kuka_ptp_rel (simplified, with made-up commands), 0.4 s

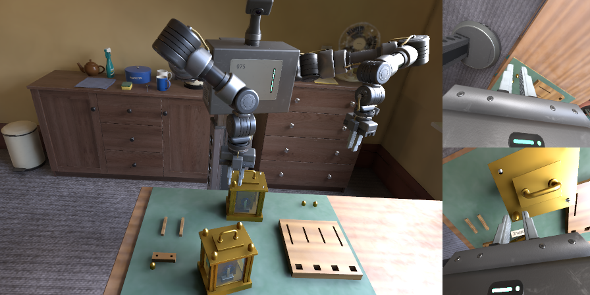R joints 116 15 -130 117 -50 9 -157, 460 -147 179, 0 0 -100, 29 96 0, 25. L joints 124 54 -121 137 -74 11 89, 380 341 238, 0 0 -100, 99 17 0, 14. Torso joints 751. Base. Camera 1220 -406 765, -84 22 -50, 22 97 7

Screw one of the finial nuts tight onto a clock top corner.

R: PTP_REL {A1 0.00, A2 -0.17, A3 -0.19, A4 -0.16, A5 0.18, A6 0.09, A7 -2.67}
R: GRIP(0.0)
L: PTP_REL {A1 0.02, A2 -0.01, A3 0.00, A4 -0.05, A5 -0.01, A6 0.05, A7 -0.04}
